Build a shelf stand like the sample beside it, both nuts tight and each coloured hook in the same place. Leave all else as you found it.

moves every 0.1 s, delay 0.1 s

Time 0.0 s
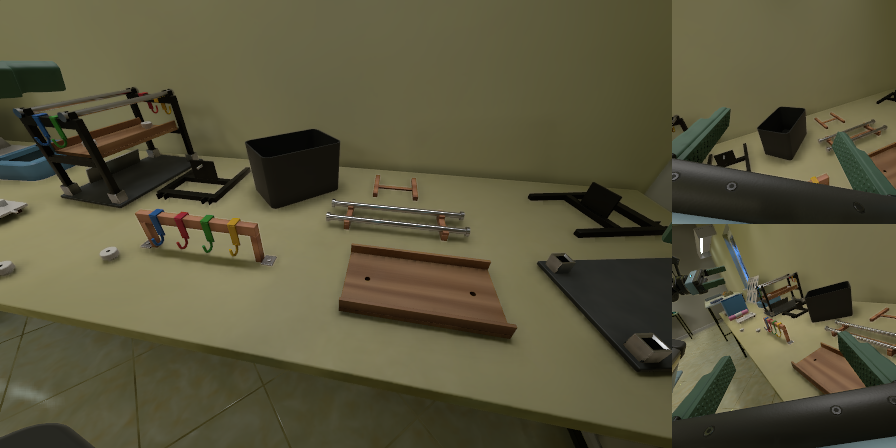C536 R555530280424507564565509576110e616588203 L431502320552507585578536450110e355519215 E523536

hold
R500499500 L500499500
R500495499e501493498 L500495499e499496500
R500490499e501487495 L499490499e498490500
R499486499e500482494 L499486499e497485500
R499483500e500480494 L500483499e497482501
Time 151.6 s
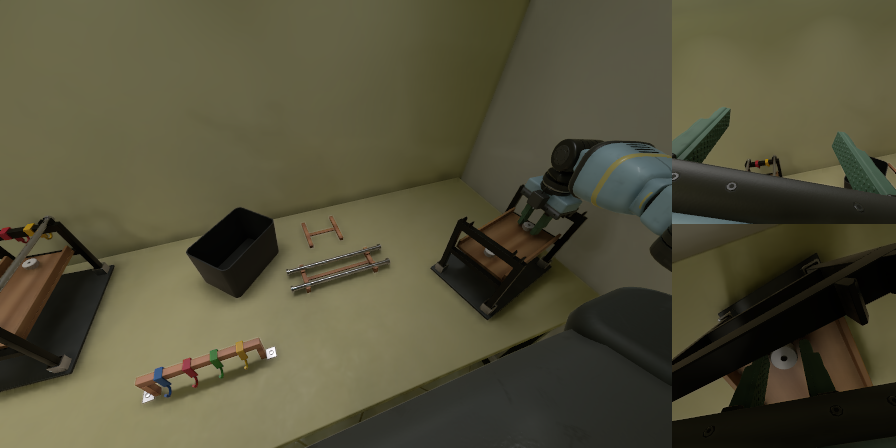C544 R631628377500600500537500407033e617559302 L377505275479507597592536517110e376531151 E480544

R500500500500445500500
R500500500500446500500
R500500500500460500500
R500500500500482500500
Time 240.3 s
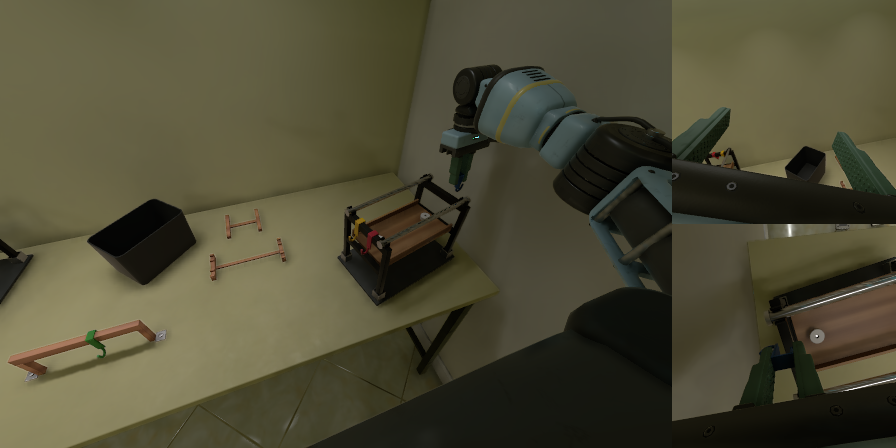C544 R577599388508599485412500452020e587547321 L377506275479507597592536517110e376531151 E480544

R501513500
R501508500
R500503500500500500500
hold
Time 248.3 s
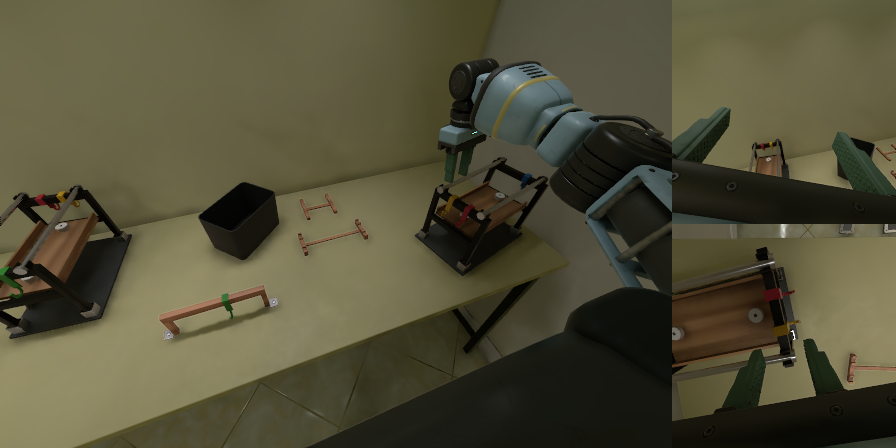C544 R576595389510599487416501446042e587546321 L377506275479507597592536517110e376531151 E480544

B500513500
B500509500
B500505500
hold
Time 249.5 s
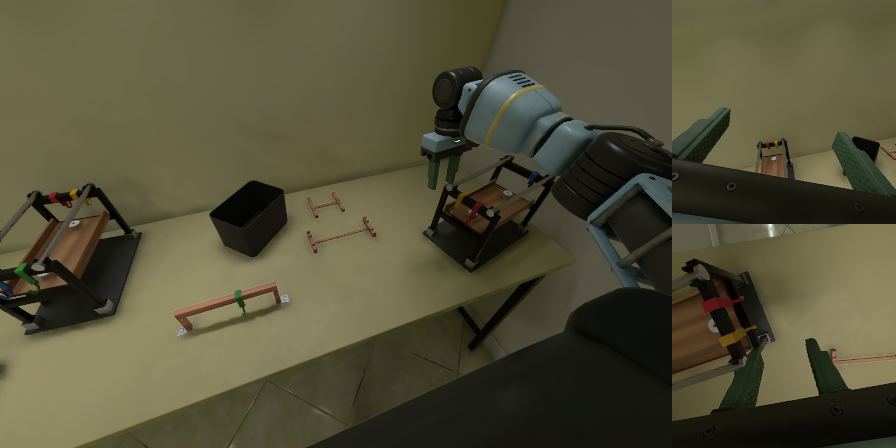C544 R563598384508599487408502460046e589550320 L377506275479507597592536517110e376531151 E480544

R449513478501520501500e494509501
R448514478501521501500e489508503
R449513479501520501500e486510503
R449513479501520501500e484511503
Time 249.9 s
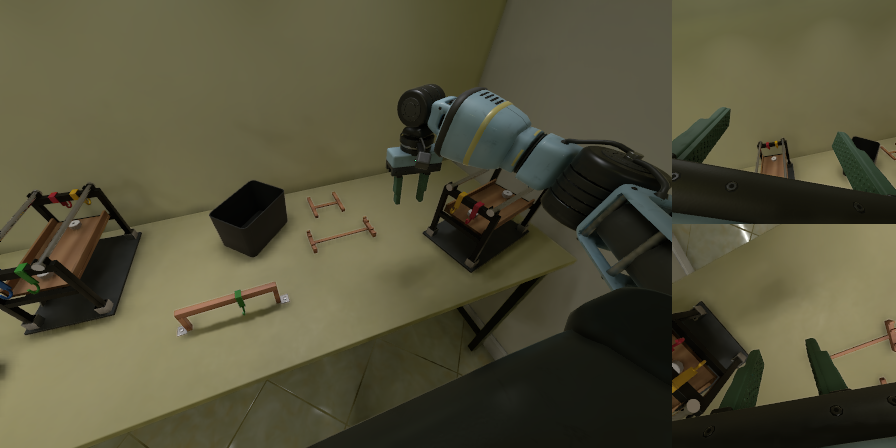C544 R538605374503599489400502493046e585555321 L377506275479507597592536517110e376531151 E480544

R449513478501520501500e481511503
R450513478501520501500e479511503
R450512479500521501500e477510503
R450514479500521501500
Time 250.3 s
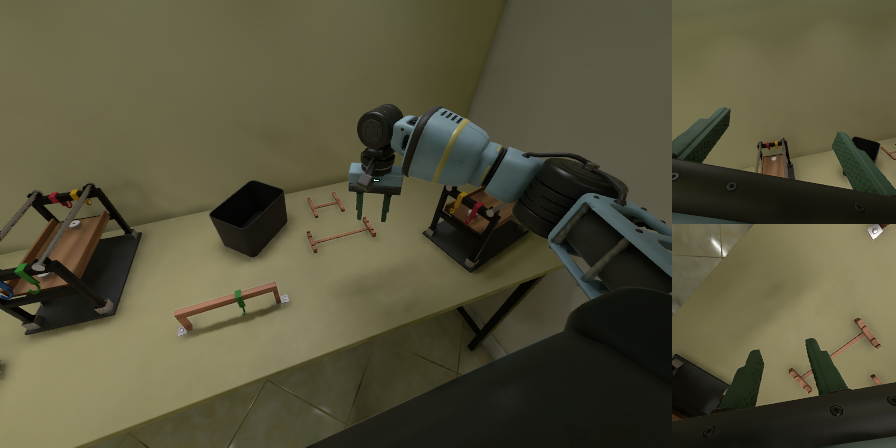C544 R519610366499599490402501519046e578559322 L377506275479507597592536517110e376531151 E480544

R450512480500520502500
R451511480500519502500
R451513479500519501500
R451512480500520501500e468508498
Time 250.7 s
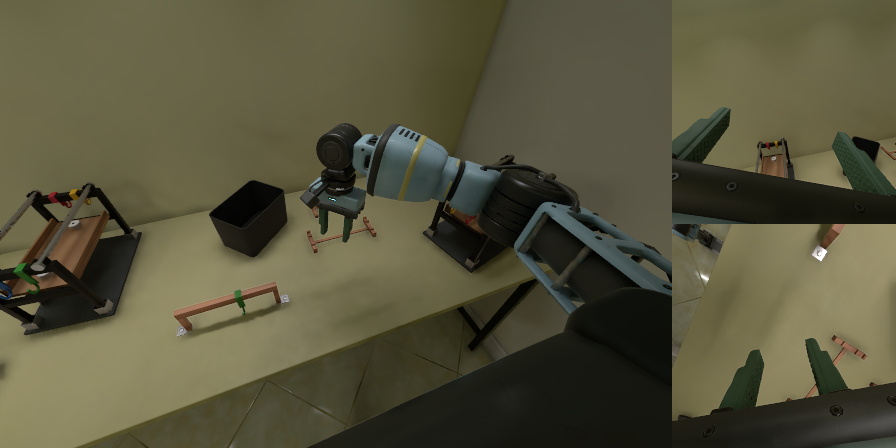C544 R497615357495599490412500548046e566564323 L377506275479507597592536517110e376531151 E480544

R453512480499519501500e468506496
R455511481499518502500
R456511481499518502500
R456512481499518501500
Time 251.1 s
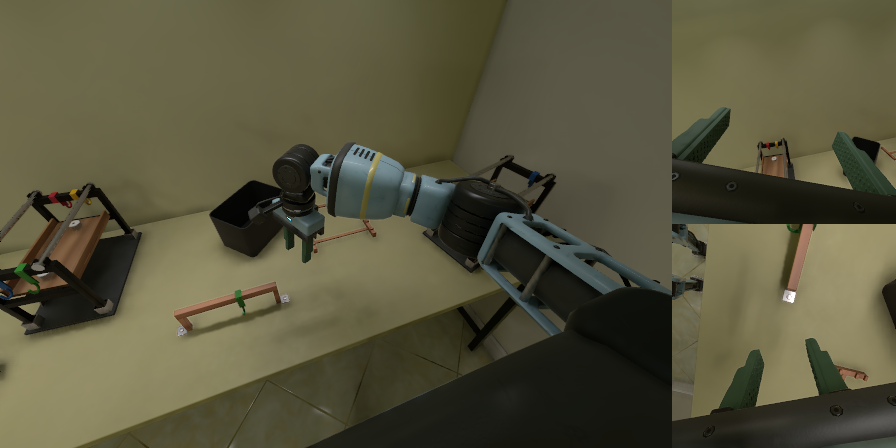C544 R476621348491599492430499571046e551568321 L377506275479507597592536517110e376531151 E480544

R457511482499517501500
R458510483499516502500
R462509485499515502500e469502489
R468508487499513501500
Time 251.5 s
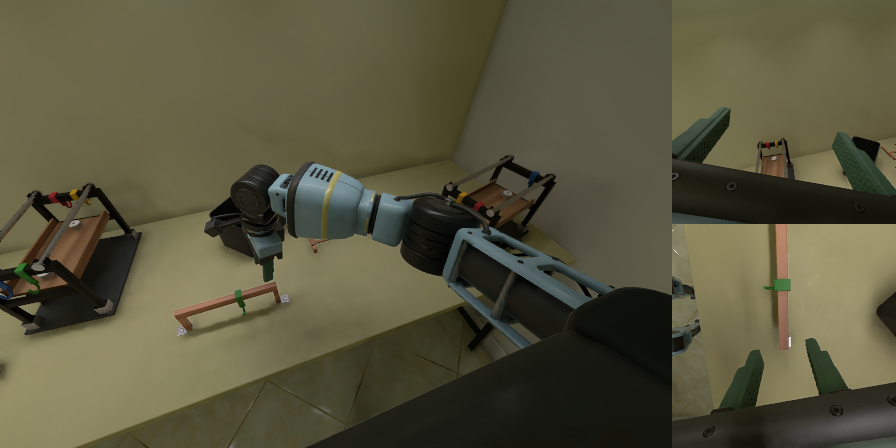C544 R456626340487599493451500587046e535571317 L377506275479507597592536517110e376531151 E480544

R475506490499510501500
R483504493499506501500
R489503495500504501500
hold
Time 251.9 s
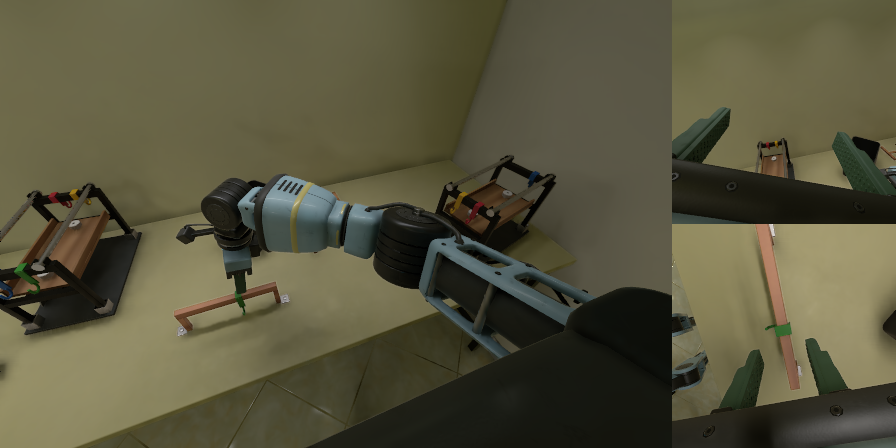C544 R445629336485599493465501594046e525572312 L377506275479507597592536517110e376531151 E480544

hold
hold
R499504500
R499508500
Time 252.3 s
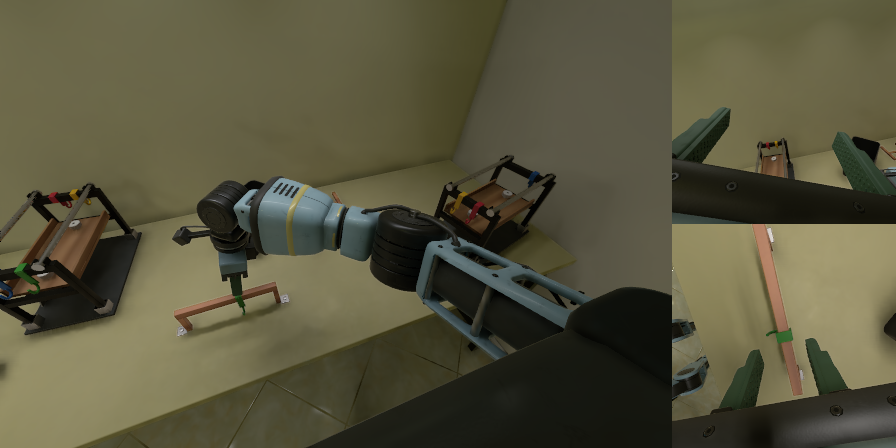C544 R444629335484599494467501594046e524572312 L377506275479507597592536517110e376531151 E480544

R498514500
R498519500499500500500
R497521499
R497520499
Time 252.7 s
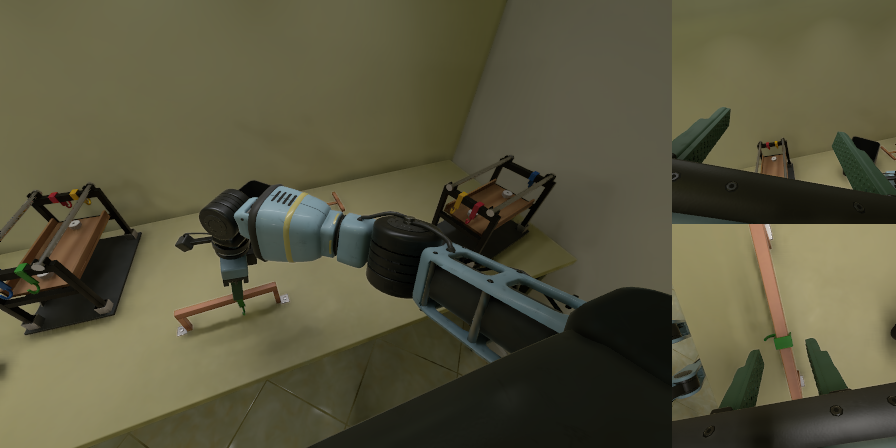C544 R443635335484598493466501594046e523574310 L377506275479507597592536517110e376531151 E480544

R498517499
R499515499
R499511500
R499506500
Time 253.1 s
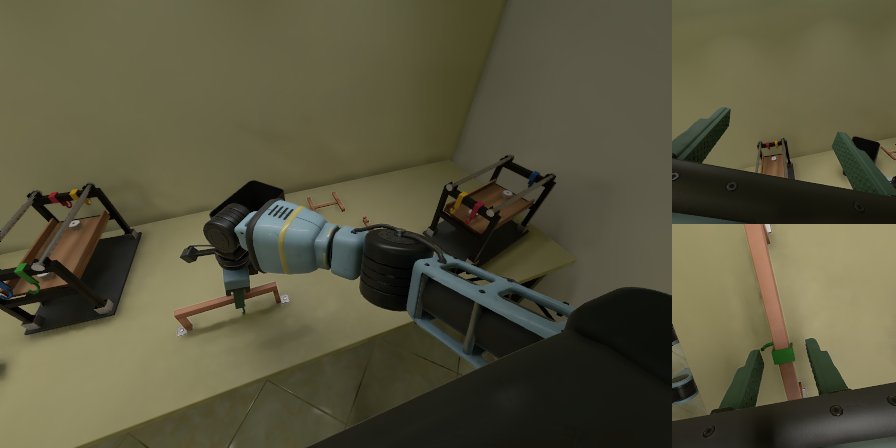C544 R442643334484598493466502594046e520577306 L377506275479507597592536517110e376531151 E480544

hold
R500501500
R500500500500500500460
R500500500500500500460
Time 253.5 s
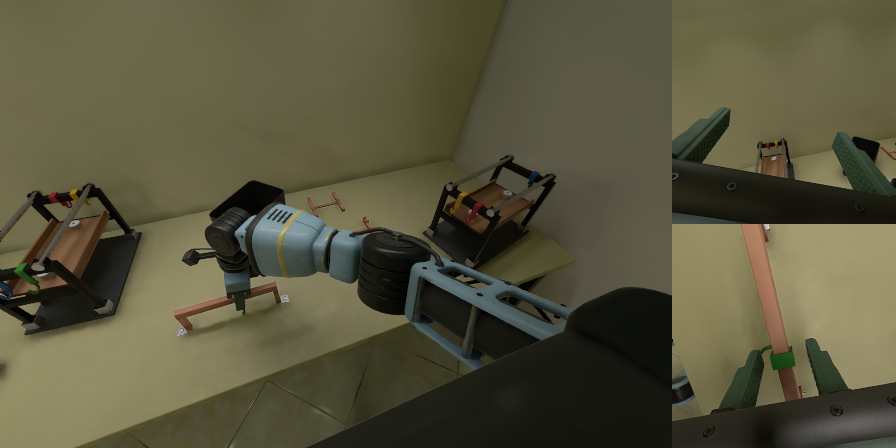C544 R442645335484598493466501594046e519578306 L377506275479507597592536517110e376531151 E480544

R499500500500500500460
R500500500500500500468
hold
R500500500
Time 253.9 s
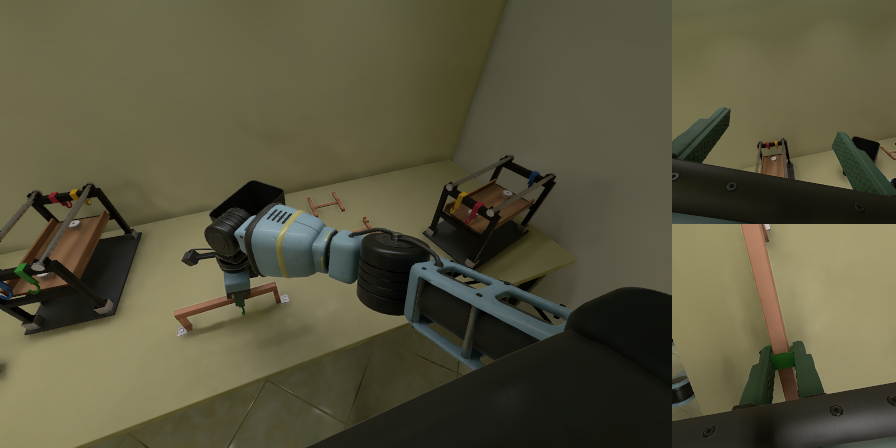C544 R442645334484598493466501594020e519578306 L377506275479507597592536517110e376531151 E480544

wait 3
R500498500
R500496500
R500492500
R501488499
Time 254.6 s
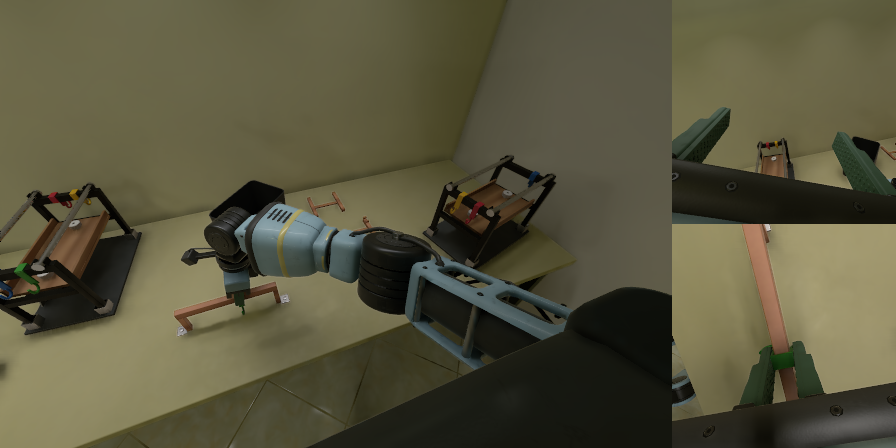C544 R442643334484598493466501594020e520577307 L377506275479507597592536517110e376531151 E480544

R502482497e507491508
R502476495e508489510
R502470494
R502467494
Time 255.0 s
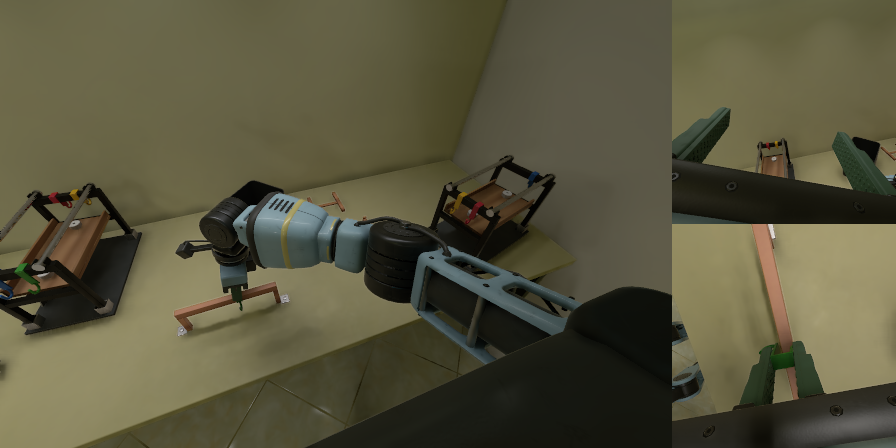C544 R442636333484598493466501594020e522574310 L377506275479507597592536517110e376531151 E480544

R501466496
R501471498500500499500
R501479499
R500487500
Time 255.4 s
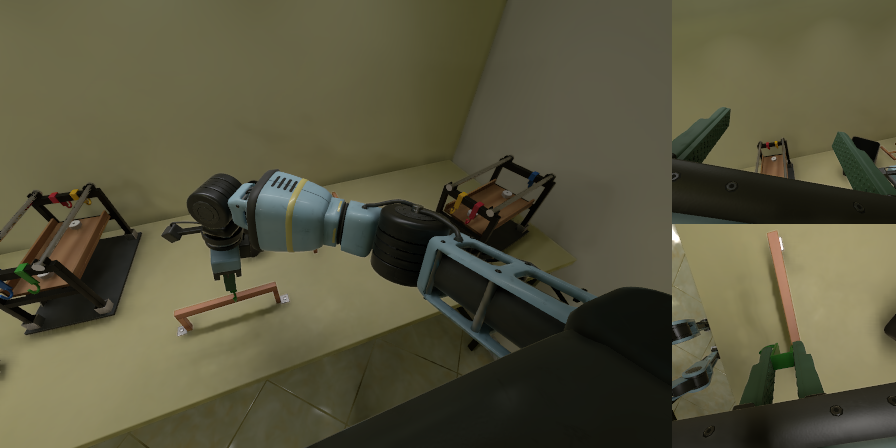C544 R443622331484599493467501594020e525570313 L377506275479507597592536517110e376531151 E480544

R500495500
hold
hold
hold
B503498497
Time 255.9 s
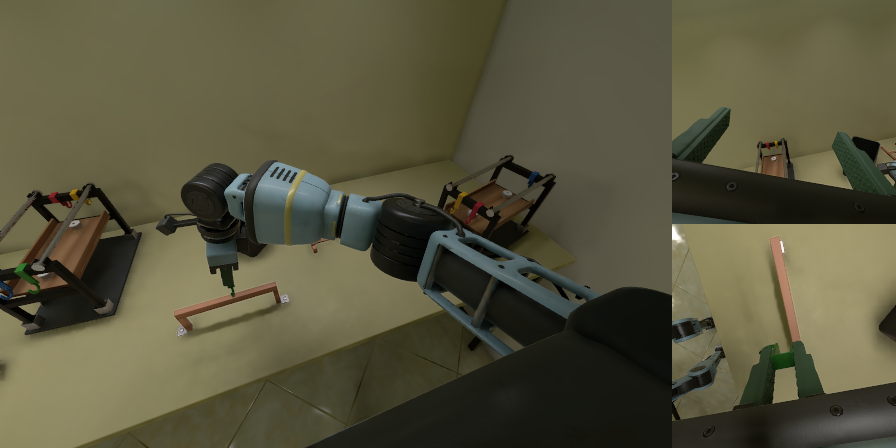C544 R443618331485599493467501594020e525568313 L377506275479507597592536517110e376531151 E480544

B509493493
R500500501 B515487488
B521481483
B526476478
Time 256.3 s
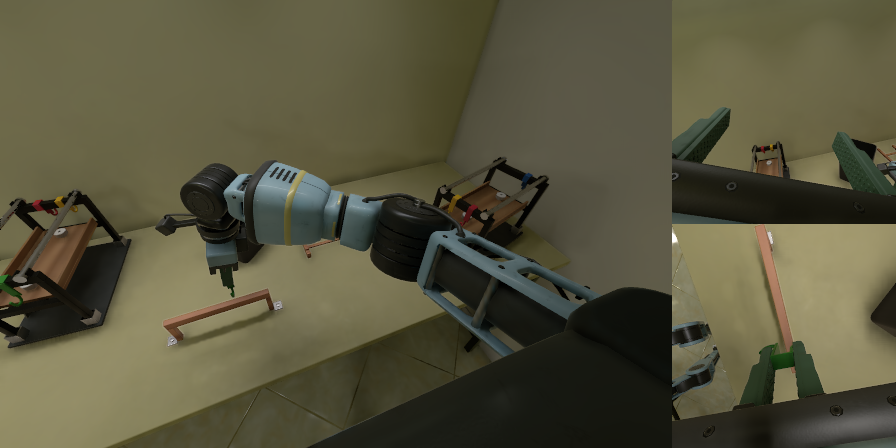C544 R443618331485599493467501594020e524568312 L377506275479507598592536517110e376531149 E480544

B530472474
B533468471
B536466468
B538464467
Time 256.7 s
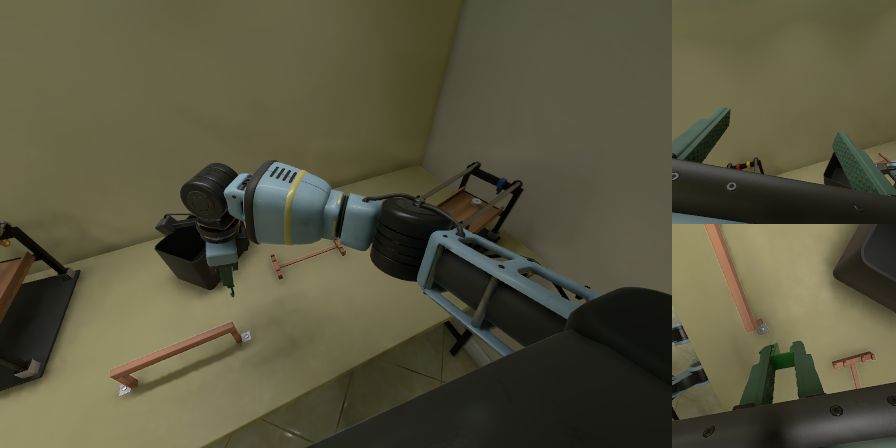C544 R443618331485599493467501594020e523568311 L377506275479507598592536517110e376531147 E480544

B539463466
B539463466
B538464467
B537466468
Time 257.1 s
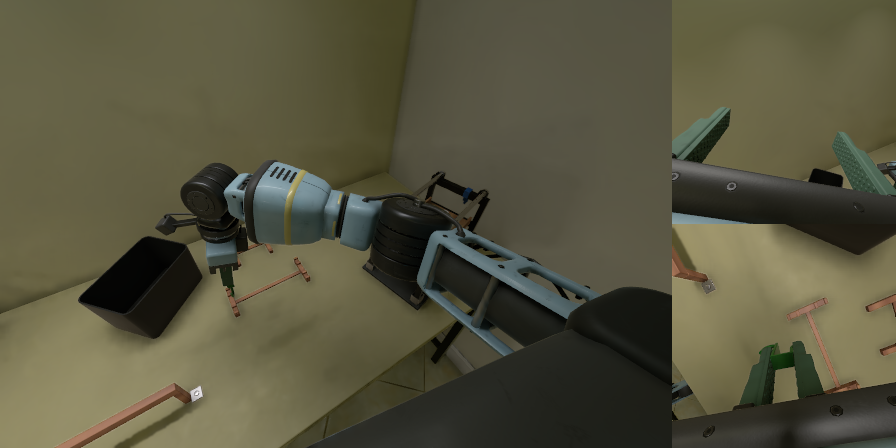C544 R443618331484599493467502594020e522568311 L377506275479507597592536517110e375531146 E480544

B534469470
B530472474
B526476478
B521480481
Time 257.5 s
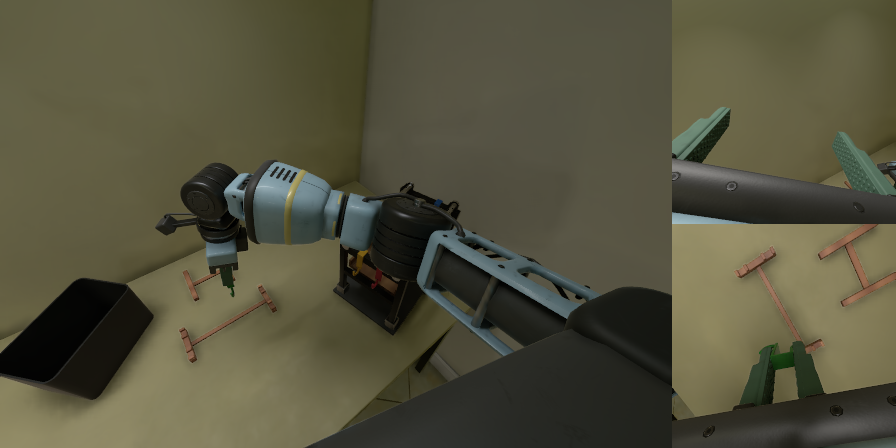C544 R443618331484599493466502594020e523568311 L377506275479507597592536517110e375531147 E480544

B516485486
B510491491
B504496496
hold
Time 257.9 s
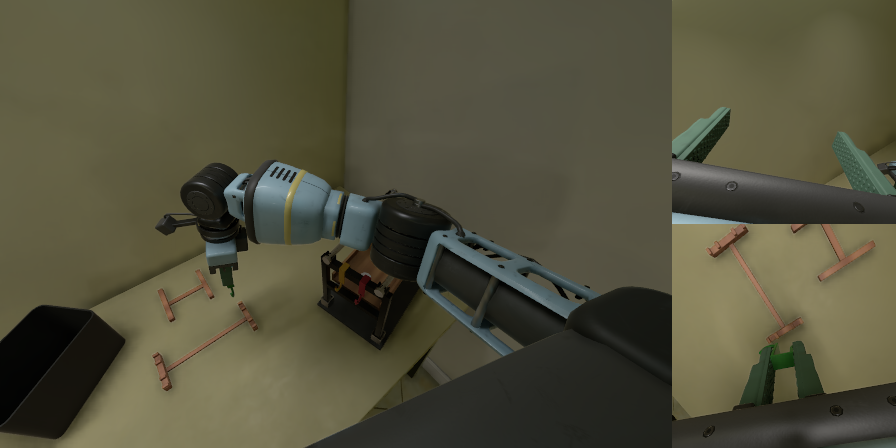C544 R442618331484599493466502594020e524568312 L377506275479507597592536517110e375531150 E480544

hold
R500500500
hold
hold
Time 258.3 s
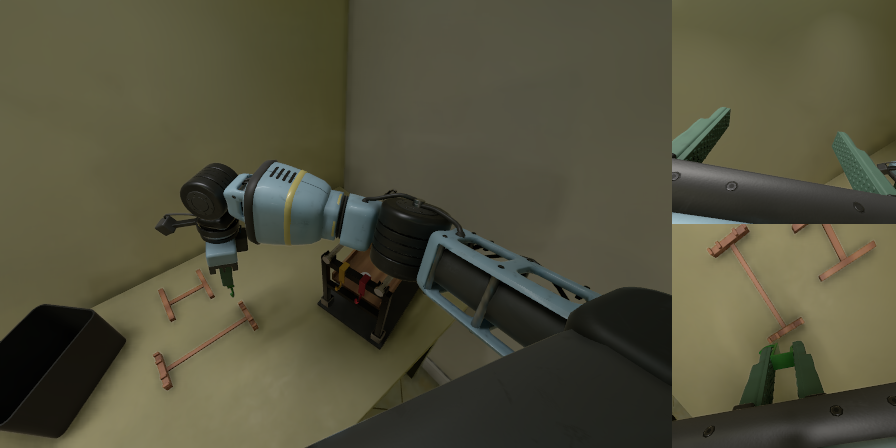C544 R443618331485599493466501594020e525568313 L377506275479507597592536517110e376531151 E480544

hold
hold
R501495500500498500500
R502489501501495500500
R503480502501490499500
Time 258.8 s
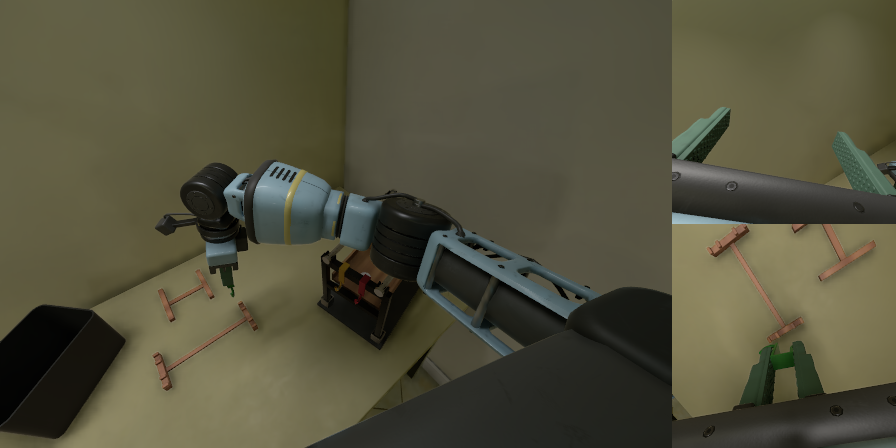C544 R443618331485599493465501594020e525568313 L377506275479507597592536517110e376531151 E480544

R504472502502486499500
R506462502502481498500
R508455503502477498500
R511452506503475498500
